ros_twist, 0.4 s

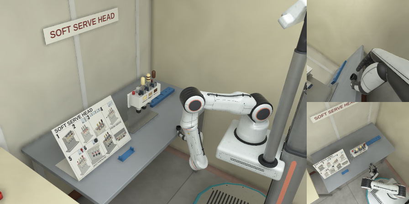R 463 -39 22, 93 -35 -10, -35 -94 0, 22, tips 22 36 177, 22 97 178, 9 62 105, -14 57 94, -30 56 84. Base. Camera -67 1296 1128, 41 -74 -53, -87 -50 1

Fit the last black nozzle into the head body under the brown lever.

twist: {linear: {x: 0.067, y: -0.041, z: -0.020}, angular: {x: 0.00, y: 0.00, z: 0.00}}
gripper: {position: 0.027}
thumb: {thumb_x: 0.000, thumb_y: -0.010, thumb_z: 0.000}
index: {index_x: 0.002, index_y: 0.008, index_z: 0.000}
middle: {middle_x: 0.000, middle_y: 0.000, middle_z: 0.000}
ring: {ring_x: 0.000, ring_y: 0.000, ring_z: 0.000}
little: {little_x: 0.000, little_y: 0.000, little_z: 0.000}
cmd_vel: {linear: {x: 0.000, y: 0.000}, angular: {z: 0.000}}
